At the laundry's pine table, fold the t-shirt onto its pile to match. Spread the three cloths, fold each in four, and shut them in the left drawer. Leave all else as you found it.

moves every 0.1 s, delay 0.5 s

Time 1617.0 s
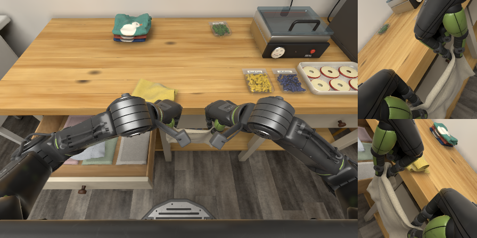C557 R525616313498600503450496586000t515538625i517553626m507545563r490543556l478542551e601606268 L495616313502600503450503414000t516461625i516446626m506455563r490457556l478458551e413603284 E500556

B500565500
B500563500
B500557500
B500551500
B500544500
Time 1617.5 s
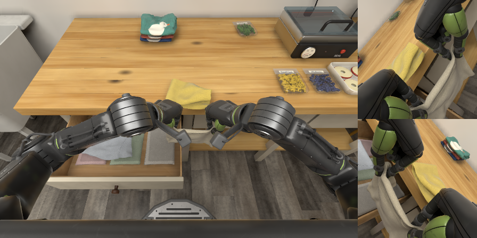C557 R525616313498600503450496586000t515538625i517553626m507545563r490543556l478542551e602606267 L496616313502600503450503414000t516461625i516446626m506455563r490457556l478458551e413603284 E500556

B500536500
B500527500
B500517500
hold
hold
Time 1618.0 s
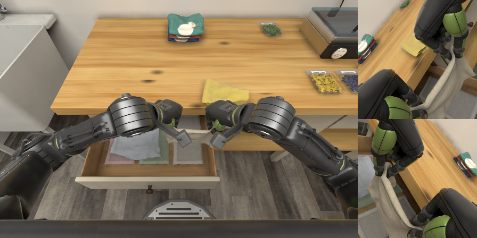C557 R525616313498600503450496586000t515538625i517553626m507545563r490543556l478542551e600606267 L496616313502600503450503414000t516461625i516446626m506455563r490457556l478458551e412603284 E500556

hold
hold
hold
R499501500
hold
